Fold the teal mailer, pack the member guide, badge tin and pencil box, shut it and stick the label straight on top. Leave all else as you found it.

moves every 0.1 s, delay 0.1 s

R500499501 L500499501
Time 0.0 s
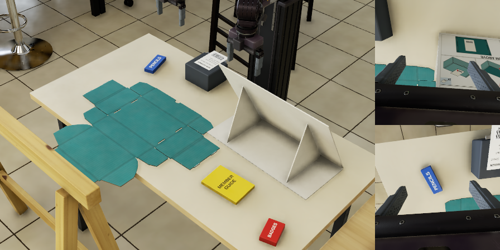C541 R479765713500600500570500428110e517721794 L542766635500600500570500428110e594720706

R500499500
R499497495498500502500
R498493487496499504500
R496489477494498507500
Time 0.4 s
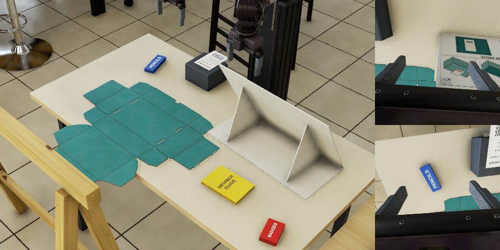C541 R478763710497600498570500429110e515721794 L541766635500600500570500428110e594720706

R496485467492497509500
R497480459489497511500
R499475452486496512500
R504472448484494512500
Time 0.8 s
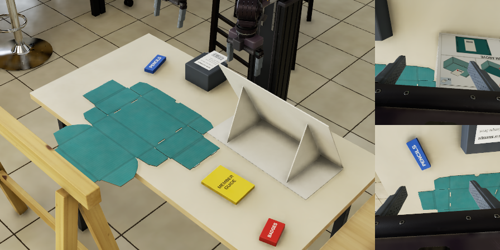C541 R477755692482597481573501432110e506719789 L541766635500600500570500428110e594720706

R510470445483492512500e472490482
R516469446482491511500e467486481 L501499502
R522471449481489508500e465483481
R527478455482488506500e465480482
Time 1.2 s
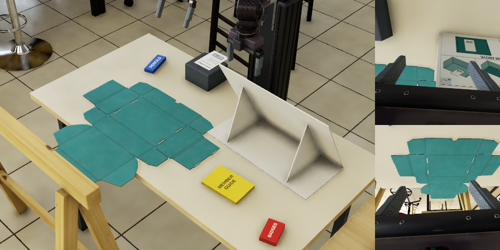C541 R483742667471584454582497443110e492713781 L542766635500600500570500428110e595720706

R530485464485487503500e465476483
R530495474489486501500e465472483
R526506486494486499500e465469485
R518516498499487497500e466466486
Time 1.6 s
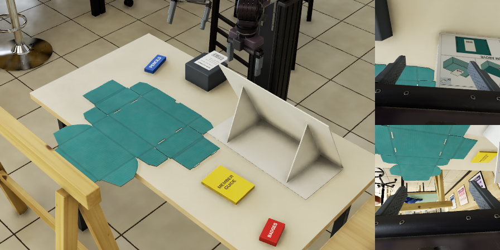C541 R494740655477574437591492459110e481705775 L542766635500600500570500428110e595720706

R508521509504488495500e468463488
R499523517508490494500e472462488
R492521523512492493500e476460487
R486516528516495493500e481459486
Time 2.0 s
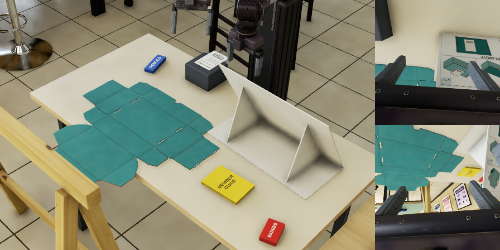C541 R496750660495581442596487474110e464685769 L542766635500600500570500428110e595720706

R480510533518498494500e485460487
R473506537520502495500e488461489
R468501539521506496500e490463492
R465496540520509497500e493466492
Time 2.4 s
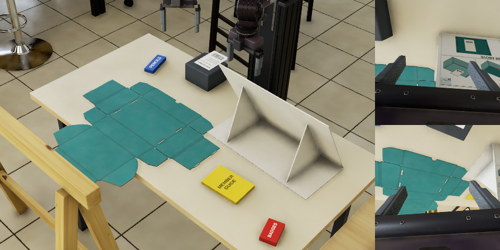C541 R484753675501594467594488468110e458668765 L542766635500600500570500428110e595720706

R465492539518511498500e494469495
R468488535516511499500e496471496
R473486531514511500500e499475494
R478487526512511500500e500479497
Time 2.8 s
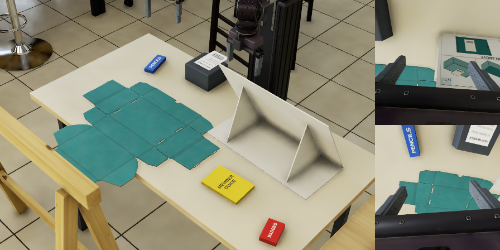C541 R470749690499600491587496450110e455655764 L541766635500600500570500428110e595720706

R483489521509509500500e500487497
R488491515506506501500e501490496
R494495508503503501500e502495497
hold
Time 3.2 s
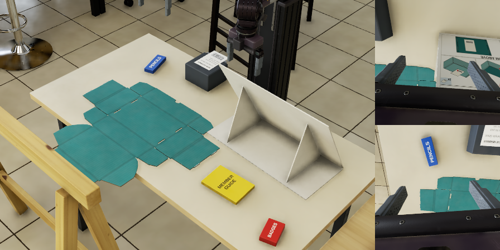C541 R464745696498600501581502442110e455650764 L542766635500600500570500428110e595719706

R501500502
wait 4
R501499502
hold
hold
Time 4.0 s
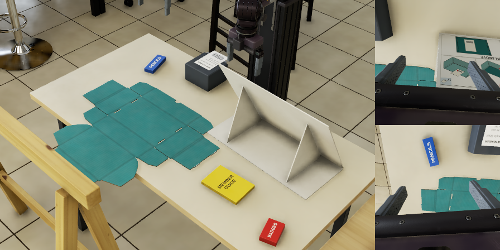C541 R465745697498600501581502442110e455650764 L542766635500600500570500428110e595719706

R501499502
L500499501
L497497500499501500500
R500499501 L492495499497503500500
L486492498495506500500
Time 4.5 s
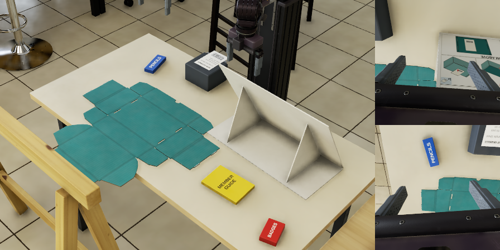C541 R465745697498600501581502442110e455650765 L540765635500600499569499427110e594719705

L480488497494508501500
L475485496493509501500
L470483496491512501500
L466482495488515501500e495500490
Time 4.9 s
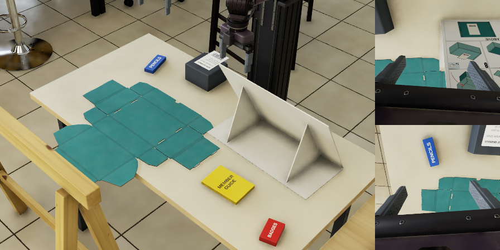C541 R464745697498600501581502442110e455650764 L531760633499599489559492420110e593718702

L465483494485519500500e499499489
L470490493483524499500
L478500491482527498500
L488511491482529497500
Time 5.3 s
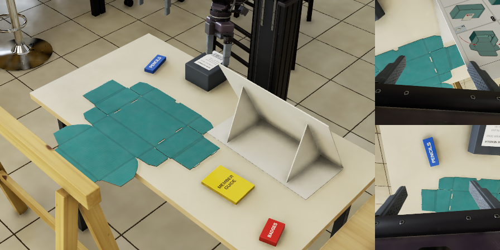C541 R464745697498600501581502442110e455650765 L517755630494595471535475410110e594718698

L496519492484530496500e524498492
L500525495486531496500e527496492
L501526499488531497500e527495493
L499523503489530500500e526493492
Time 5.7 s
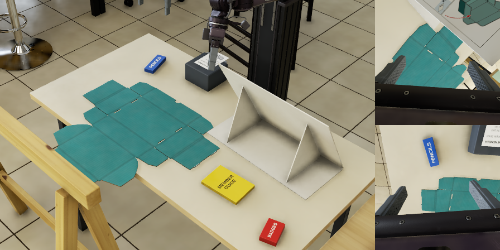C541 R464745697498600501581502442110e455650765 L514762627482587454492452413110e605717694

L494517506490528503500e524492490
L489509508492525508500e520490488
L484501510494522512500e517489487
L481493512496520515500e514488485
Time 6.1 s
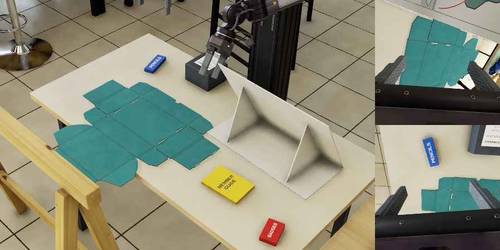C541 R465745697498600501581502442110e455650765 L510770629454576455459436434110e618711689

L478486518499520516500e511487482
L469476532504523518500e505484476
L455463551511524518500e494482469
L452458561515520511500e482483467
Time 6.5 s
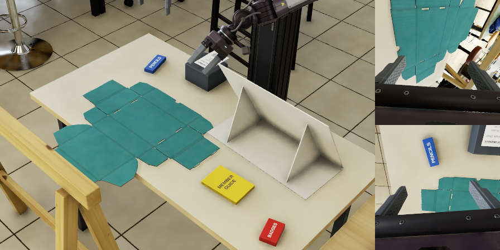C541 R465745697498600501581502442110e455650765 L498763640425561476457427446110e621704679

L459460561515516504500e475484469
L470465557514513499500e474482471
L481470553512512495500e474480472
L492475548510510492500e475478474
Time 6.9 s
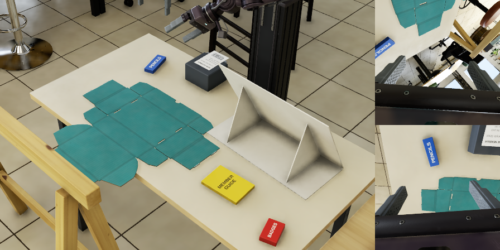C541 R464745697498600501581502442110e455650765 L482747666420559508448438442110e612697666

L502481542509508489500e477476476
L510487535507506487500e478474478
L516492528505505485500e481473479
L521495520503503484500e483473482
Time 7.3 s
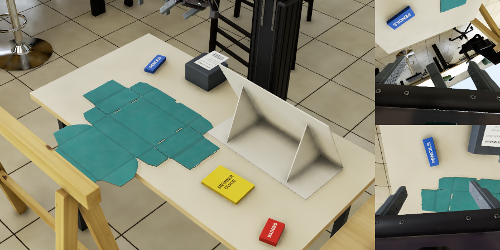C541 R465745697498600501581502442110e455650765 L484740683433570525432455442110e604685656

L525497513501500484500e485472484
L529499507499498484500e488471486
R501499502 L532500500498497483500e489472488
L532500495497495484500e490472490
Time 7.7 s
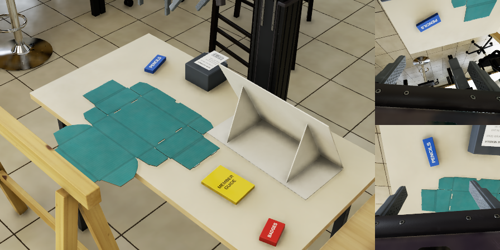C541 R464745697498600501581502442110e454650765 L495740687452584525423474441110e600673650

L532500491496493485500e492475492
L532499488495492485500e493476493
L531498486495492486500e494476494
L530496484494492488500e497477495
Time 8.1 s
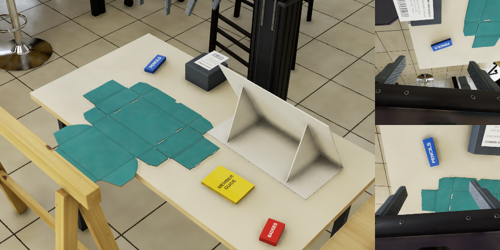C541 R465745697498600501581502442110e454650765 L509740682471594515426487434110e598661647

L529496484494492489500e496480497
L526496485494492490500e497482497
L523495486494492492500e498484498
L521494487495493493500e498485499
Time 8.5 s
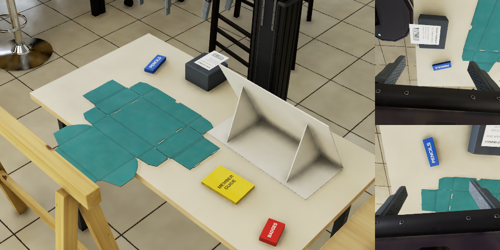C541 R465745697498600501581502442110e454650765 L522738675485599503433492426110e599653645

L518495488495494494500e499489499
L515496491496495495500e497493500
L512496493497495496500e499492499
L509496495497496497500e498493499
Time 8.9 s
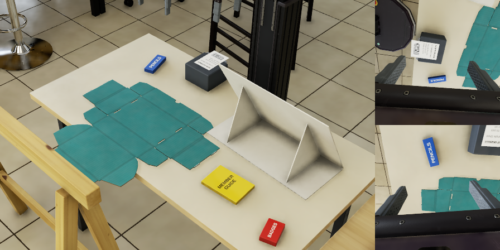C541 R465745697498600501581502442110e454650765 L529736669493600496440493421110e599649645

L506497498
hold
hold
hold
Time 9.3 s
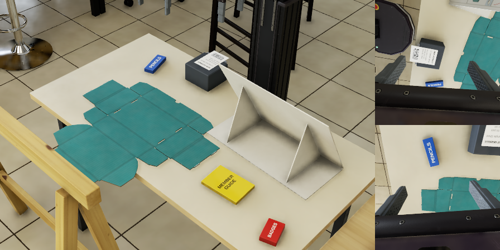C541 R465745697498600501581502442110e454650765 L531736668495600494442492419110e599648645

hold
hold
L501499503
hold
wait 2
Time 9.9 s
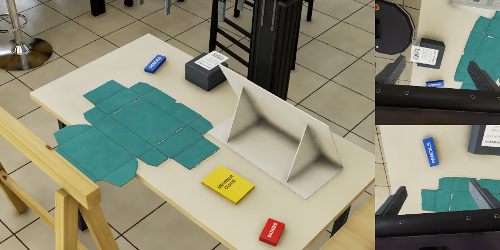C541 R465745697498600501581502442110e454650765 L531735668495600494442492419110e599648645

B502501499
B507505497
B514511495
B521516493
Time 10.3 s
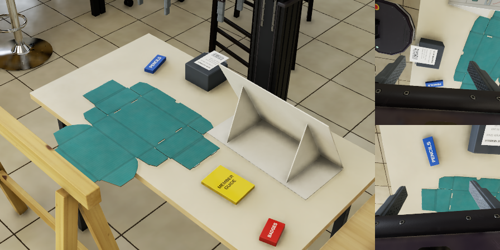C541 R463745695498600500581502441110e454650762 L530735666495600493441492420110e598648641

B528520490
B534524488
B538528487
B540530485
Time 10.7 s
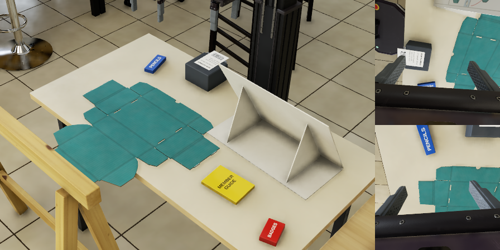C541 R457745680499600501579502438110e450651748 L522736649495600494438492422110e590648623

B543531484
B544531484
B544532484
B543531484
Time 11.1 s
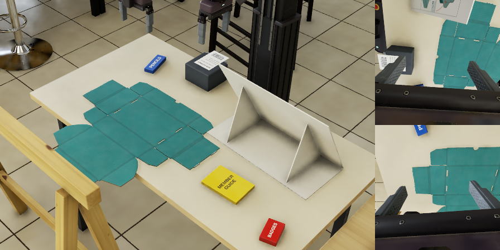C541 R450745665498600501576502435110e446650736 L514735631495600494435492425110e581648605

B541529485
B538527487
B533524489
B527520490
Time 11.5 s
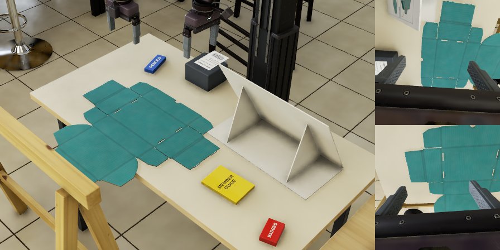C541 R440745647499600501573502431110e439650717 L502736610494600495431492428110e567648578

B521516492
B514511494
B507506497
hold
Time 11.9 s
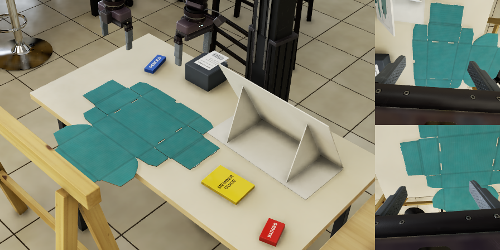C541 R437745641499600501571502430110e437650711 L498736603494600495430492429110e562648570

hold
hold
hold
hold
